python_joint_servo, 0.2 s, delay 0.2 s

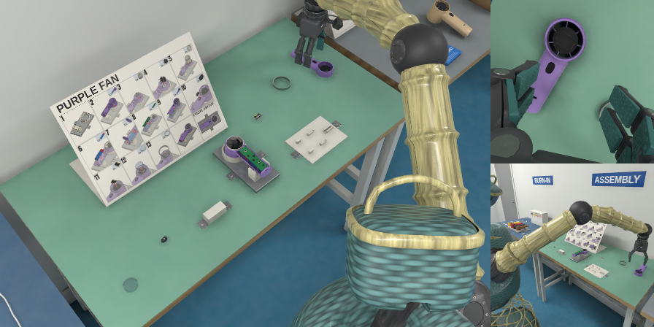R joints 128 17 5 59 -15 -69 140, 942 -421 74, -1 1 -100, -56 83 1, 84. Torso joints 426. Base. Camera -123 335 1189, 54 -27 -79, -44 -90 0
arm.servo_j([2.229, 0.300, 0.082, 1.036, -0.255, -1.201, 2.448])
arm.gripper.move(0.084)
torso.move(0.426)
base.move(0.000, 0.000, 0.000)

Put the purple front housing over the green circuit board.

arm.servo_j([2.148, 0.290, 0.029, 0.903, -0.189, -1.231, 2.627])
